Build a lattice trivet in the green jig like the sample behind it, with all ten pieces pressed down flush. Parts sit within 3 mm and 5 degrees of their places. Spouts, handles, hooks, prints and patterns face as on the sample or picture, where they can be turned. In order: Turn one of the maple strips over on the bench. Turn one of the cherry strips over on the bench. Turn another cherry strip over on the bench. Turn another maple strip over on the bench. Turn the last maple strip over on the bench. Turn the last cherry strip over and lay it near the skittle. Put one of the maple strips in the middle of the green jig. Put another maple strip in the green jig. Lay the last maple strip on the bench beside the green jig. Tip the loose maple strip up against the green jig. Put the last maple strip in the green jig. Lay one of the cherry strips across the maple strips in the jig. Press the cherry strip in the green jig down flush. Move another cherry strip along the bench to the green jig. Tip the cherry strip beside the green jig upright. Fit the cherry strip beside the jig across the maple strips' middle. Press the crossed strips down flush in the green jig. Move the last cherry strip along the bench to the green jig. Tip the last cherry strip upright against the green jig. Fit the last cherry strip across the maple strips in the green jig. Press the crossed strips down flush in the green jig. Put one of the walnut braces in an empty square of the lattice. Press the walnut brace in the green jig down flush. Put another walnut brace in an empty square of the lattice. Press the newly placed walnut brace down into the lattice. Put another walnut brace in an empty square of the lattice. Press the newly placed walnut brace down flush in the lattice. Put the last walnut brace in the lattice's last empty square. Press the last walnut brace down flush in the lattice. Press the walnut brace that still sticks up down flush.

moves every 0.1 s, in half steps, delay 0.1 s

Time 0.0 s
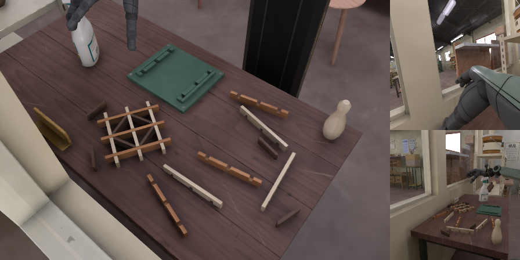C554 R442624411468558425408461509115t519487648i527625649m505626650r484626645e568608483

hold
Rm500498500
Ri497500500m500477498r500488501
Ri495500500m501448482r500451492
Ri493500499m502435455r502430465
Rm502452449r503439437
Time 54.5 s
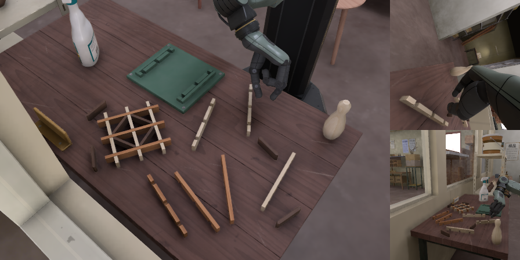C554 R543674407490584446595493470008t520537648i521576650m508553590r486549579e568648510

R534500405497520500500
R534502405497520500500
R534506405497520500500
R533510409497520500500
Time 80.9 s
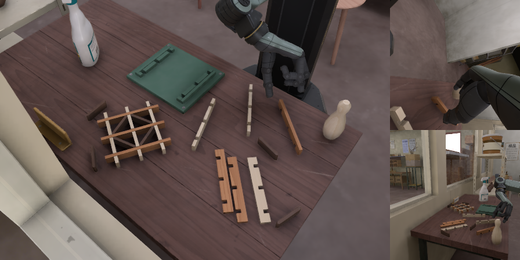C554 R556675414513583446599493512064t519507651i524608653m506573635r486548579e567632507

Ri505509498m503524501
hold
Rt500502500i501499500m501500499
R494500500t500505501i500495501m500494500
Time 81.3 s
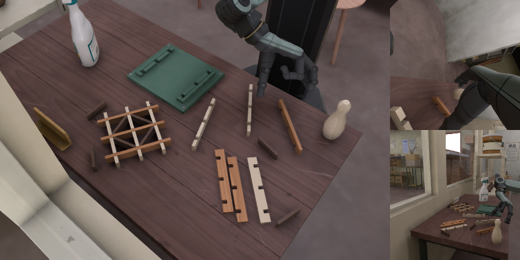C554 R556675414513583446599493512115t520488648i531625649m508624650r486548579e567632507

R489500497t500509501i500492500m500490500
R482500496t500511501i500491500m500489500
R476500496t499511500i500490500m500489500
R469498495501502499500t499511500i500490500m500489500
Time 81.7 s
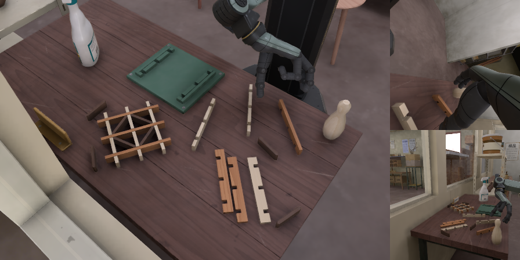C554 R553675414513583446599492512100t520496649i531616650m508615650r486548579e566632506

R460498492503504500500t500511500i500489500m500489500
R453500491501506501500t500511500i500489500m500489500
R450500491501510501500t500511500i500489500m500489500
R448500491504514501500t500511500i500489500m500489500
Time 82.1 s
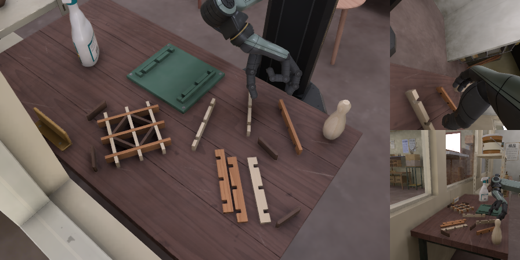C554 R545675412512584447599492509073t520510649i530603650m508601650r486548579e562631502

R445498488504516501500t500510500i500489500m500489500
R445498488504518501500t500509500i500489500m500489500
R443500489506520500500t500509500i500489500m500489500
R446500489506520500500t500509500i500489500m500489500
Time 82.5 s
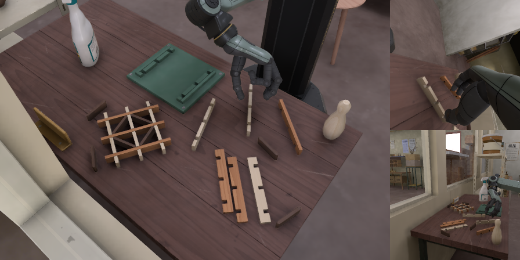C554 R532674410505585448600492497047t519522649i530589650m508587650r486548579e557630499

R445498488506518503500t500510500i500495500m500495500
R445500488506518503500t500508500i500495500m500496500
R443502489506518500500t500504500i500497500
R446504489504518499500t500500499i500499500m500499500
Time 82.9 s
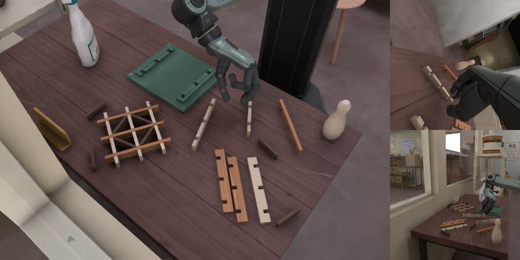C554 R520675407498588452598493483027t519533649i530580650m508578650r486548579e551628495

R449504489503516500500t500503499i500498499m500498499r500500498
R453506491504514501500t500502500i500499500m500499500r500500501
R457508492504512501500t500503500i500498500m500498500r500500499
R467510493501508501500m500499500r500500498
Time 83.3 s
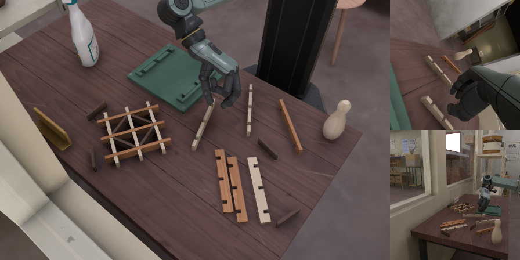C554 R508676405493589456595493471021t520536648i530577650m508576649r486548578e546626492

R479512496500506500500t500499500i501500500m500501500r500500501
R490514499t500499500i500501500
R497514500r500500502
R500508500
